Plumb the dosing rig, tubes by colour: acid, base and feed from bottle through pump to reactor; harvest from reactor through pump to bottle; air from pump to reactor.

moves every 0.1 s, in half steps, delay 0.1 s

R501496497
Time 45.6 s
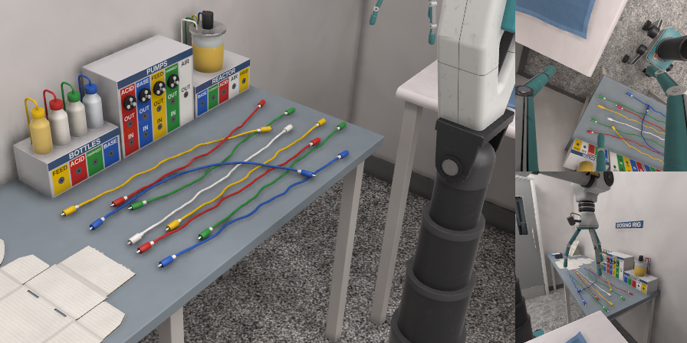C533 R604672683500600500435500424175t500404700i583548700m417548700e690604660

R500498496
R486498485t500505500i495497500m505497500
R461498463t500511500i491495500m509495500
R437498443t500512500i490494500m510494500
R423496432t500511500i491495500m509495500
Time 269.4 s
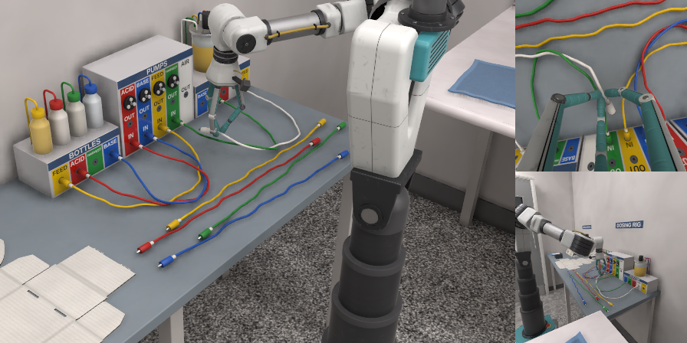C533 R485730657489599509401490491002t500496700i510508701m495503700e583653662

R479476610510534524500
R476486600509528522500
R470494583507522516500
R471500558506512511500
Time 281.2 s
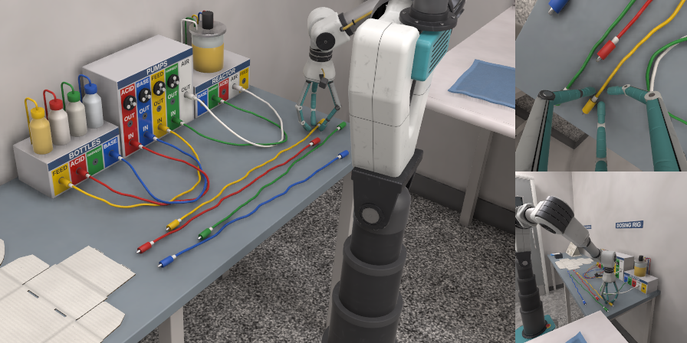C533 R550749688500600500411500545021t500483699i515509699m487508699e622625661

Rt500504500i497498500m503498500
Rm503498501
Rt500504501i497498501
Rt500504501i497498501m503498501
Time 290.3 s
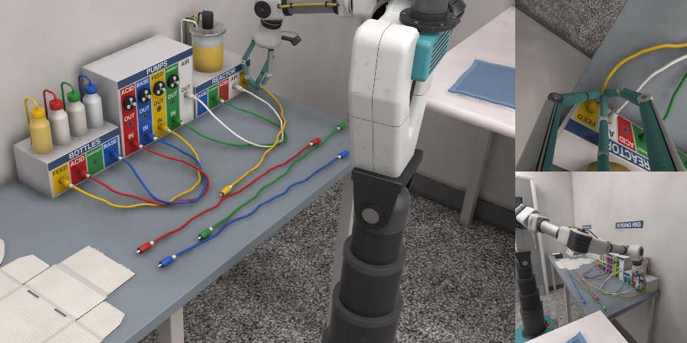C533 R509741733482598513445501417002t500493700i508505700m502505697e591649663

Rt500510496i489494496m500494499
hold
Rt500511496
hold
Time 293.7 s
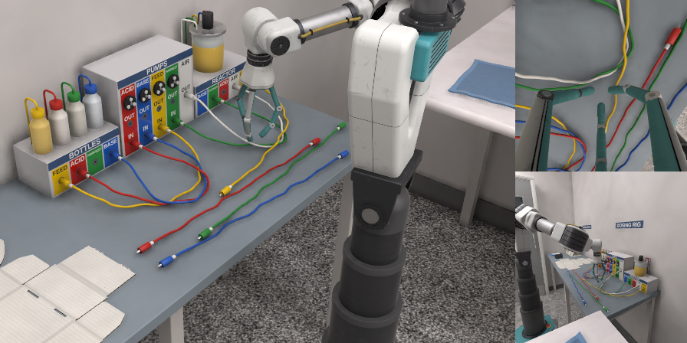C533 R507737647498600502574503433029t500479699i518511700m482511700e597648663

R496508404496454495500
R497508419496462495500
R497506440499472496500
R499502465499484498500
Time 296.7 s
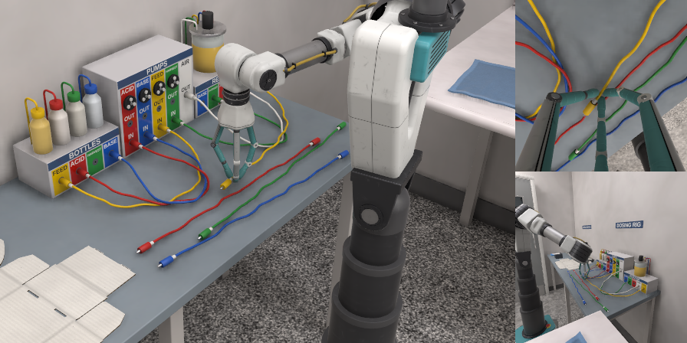C533 R497741615500600500590500456006t500490701i509506701m494505700e578663657

Rt500510497i490494496m508494496
hold
hold
hold
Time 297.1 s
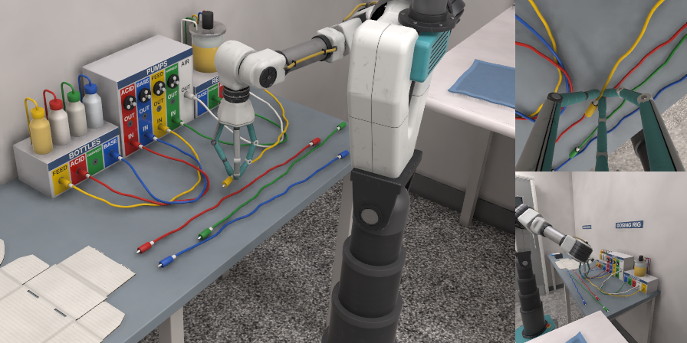C533 R497741615500600500590500456005t500491700i508506700m494506700e577663657

hold
R499498498
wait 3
R496494501501504502500
R494490506501512504500
R488480514501524504500
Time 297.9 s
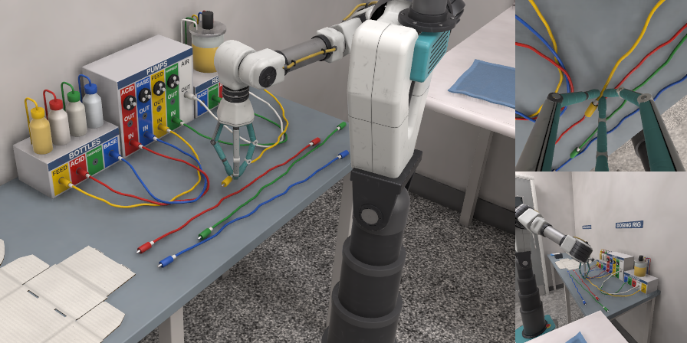C533 R496740616499600500588501453005t500491700i508506700m494506700e577663657

R484474522504536505500
R480468528504542505500
R476466529504546507500
R475464531502546508500
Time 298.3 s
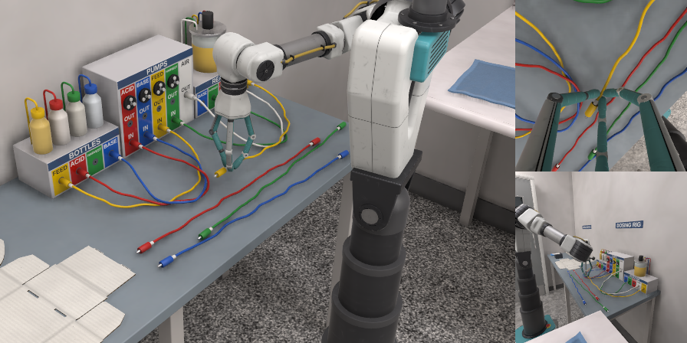C533 R493736620497600502577504436005t500491700i508506700m494506700e578662658

R476464531502548508500
R475464531502548508500
R476466531502548508500
R475472531502546508500
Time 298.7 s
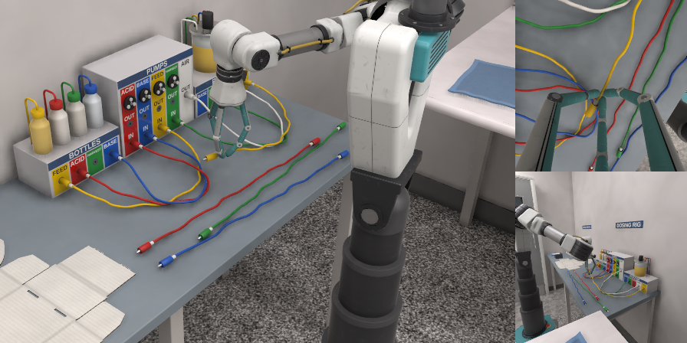C533 R488731626493600504557507418005t500491700i508506700m494506700e577661658

R475480533503546510500
R473488534501546510500
R473494534501548510500
R472496537499548511500
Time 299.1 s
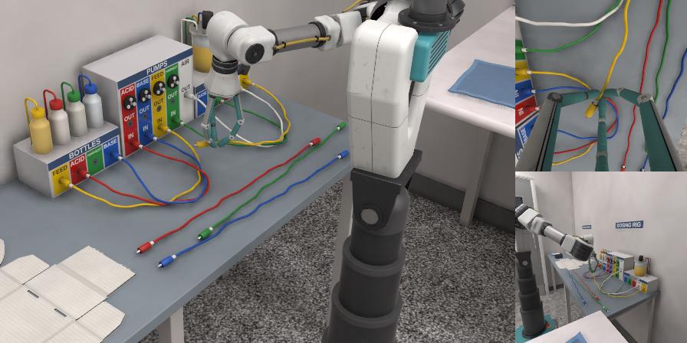C533 R483729633489599508529511405005t500491700i508506700m494506700e577662658

R471498535499548511500
R472498537499546511500
R471498535499546511500
R471498535499546511500
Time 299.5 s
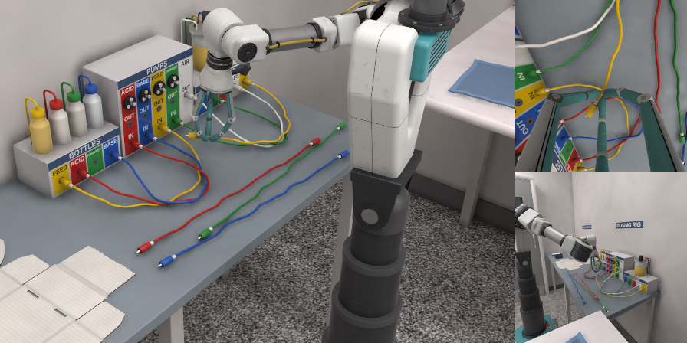C533 R478729639486598510502511401005t500491700i508505700m494506700e576663657

R473500534499546511500
R474500536498546513500
R474502536498546513500
R472500537498546513500
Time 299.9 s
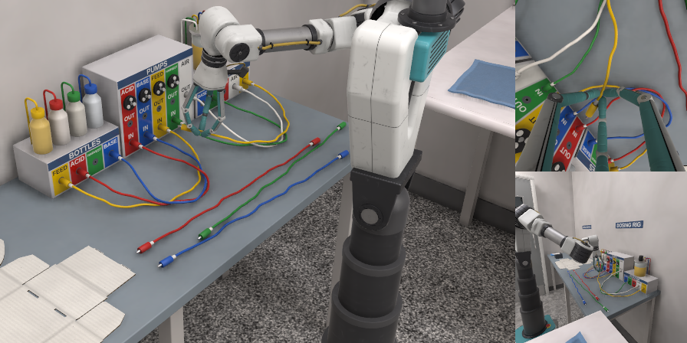C533 R473729646482598513475508403005t500491700i508505700m494506700e575665656

R471500535498546513500
R471502535496546512500e492506494
R471502535496544512500
R468504536496538512500
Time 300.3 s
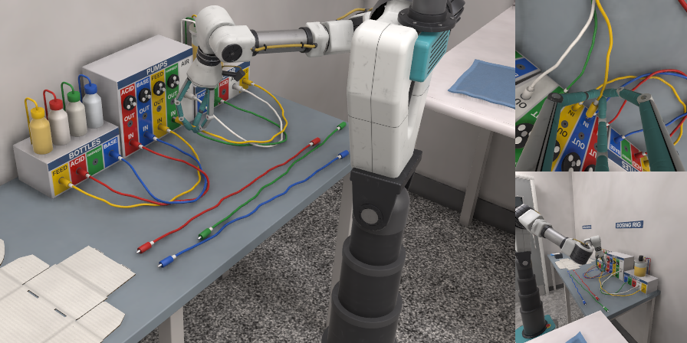C533 R469730651480597515454504412005t500491700i508505700m494506700e573667654

R465508535497528509500
R468510530500518506500
R471508522
R483504512
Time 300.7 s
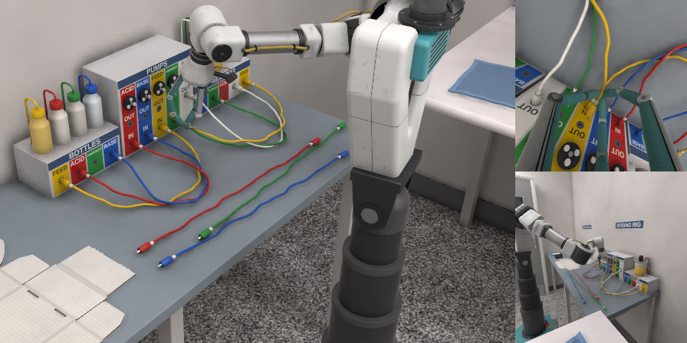C533 R463731657478596517442501418005t500491700i508505700m494506700e570669653

R490500503
hold
hold
hold
R494496502498506501500
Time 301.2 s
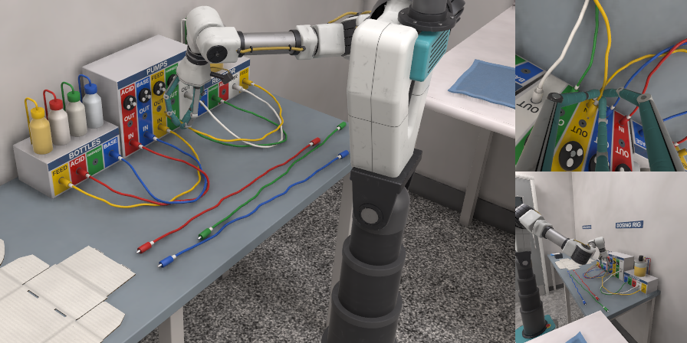C533 R462732658478596517442501418005t500491700i508505700m494506700e569669653

R487496506496510501500
R480496511
R478498511
R479496513
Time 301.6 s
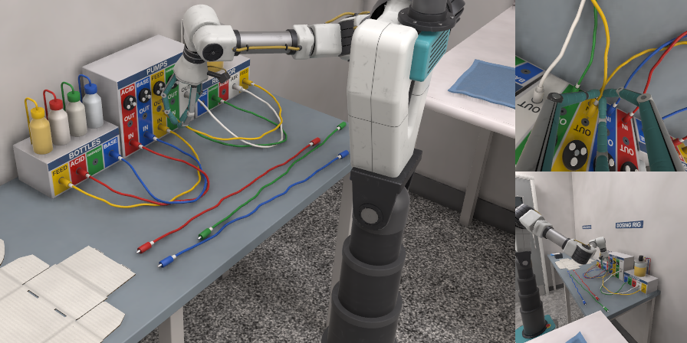C533 R459732659478596516439500421005t500491700i508505700m494506700e566669652

R483496512
R488494508
R492492502502498499500
R494484502502496499500t500510497i490494496m508492496
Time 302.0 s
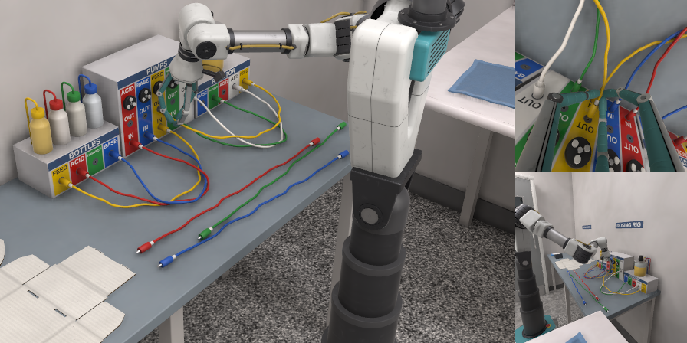C533 R457732661479596516439500421004t500491700i507505700m495507700e564669652

R494478500502492499500t500511496i489493495m509491495
R496474499504490501500t500512496i488492495m511490495
R495474497504490501500t500513495i486491494m512489494
R496478499t500514495i485490493m512488494
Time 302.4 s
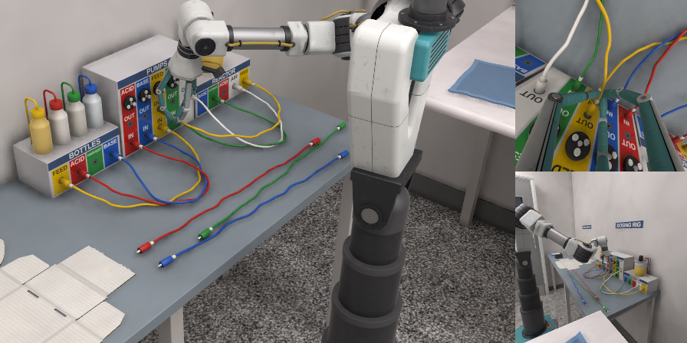C533 R457729661478596516443501418003t500492700i507505700m497506699e564668652

Rm513488494
hold
Ri485490493
hold
hold
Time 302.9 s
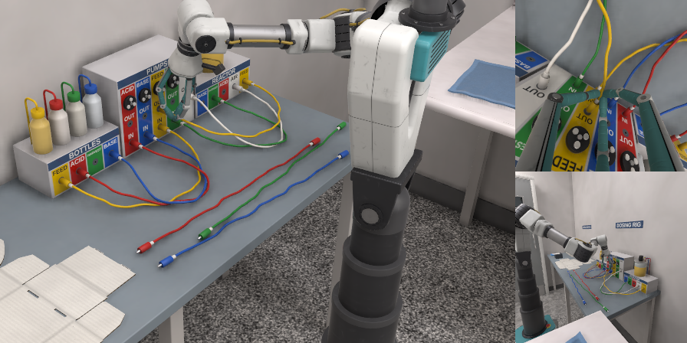C533 R457728660479596516444502417002t500492700i507505700m498506699e564667652

R494496506t500522490i475485487m521483487
R490498509t500533484i462477477m534476477
R485496513t500536482i459475474m537474474
R483494514
R482492514
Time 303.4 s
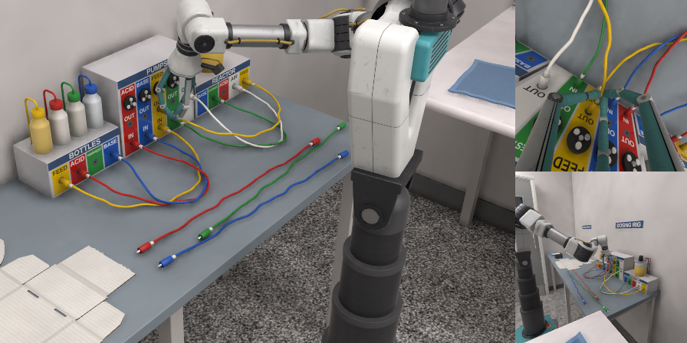C533 R456728661479596516444502417001t500493699i506505699m500506698e563667652

R482492514
R482492514
hold
R488492508
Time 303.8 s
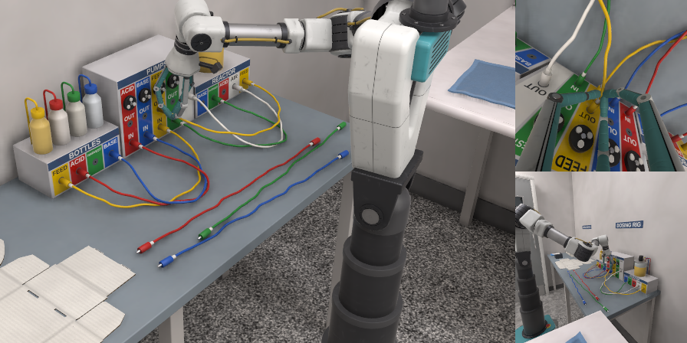C533 R455728662479596516444502417002t500493699i506505699m500507698e561667652

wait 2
R494494502t500528487i466479481m528477482
R503496497t500523490i473483486m521481487
R506498494t500519492i477486489m517484490
R506498494t500516494i481488491m513486492
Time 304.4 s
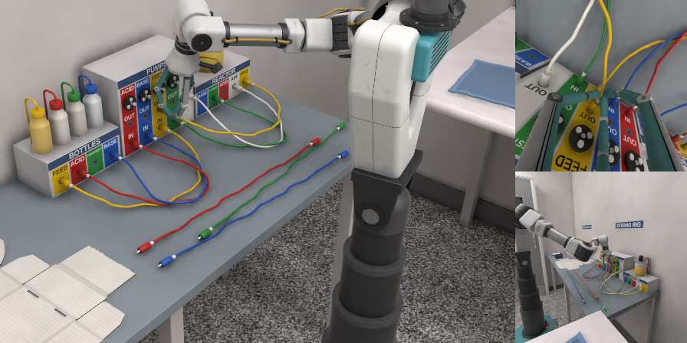C533 R456728662478596516444502417002t500493699i507505699m500506698e563667652

R504498494t500514495i483489493m511487494
R505498496500498500500t500513496i485490494m509489495
R503498497t500512496i487491495m508490496
Rt500509497i491494496m504492497
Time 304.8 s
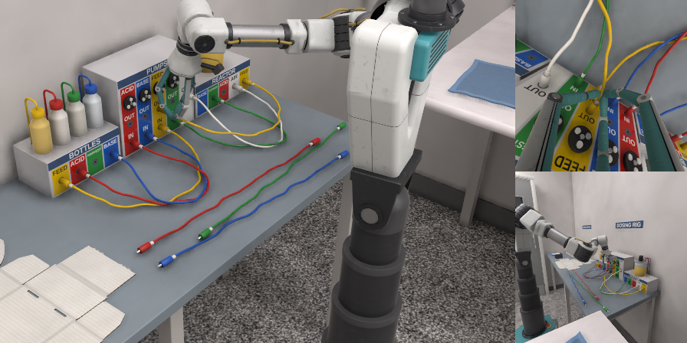C533 R456728662478596516444501417002t500492700i507505700m499506699e563667653

Rt500507498i494495498m501494499
hold
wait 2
Rt500503498i498498498m497496499
Rt500494499i505502499m490500500
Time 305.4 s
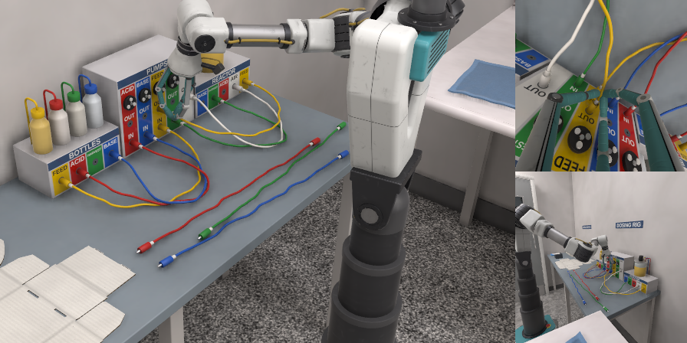C533 R456728662478596516444501417003t500491700i507505700m498507699e564667653

Rt500489499i510505499m485503500
Rt500489500i512505500m485504501
Rm486504501
R499496498t500498500i503501501m494502501
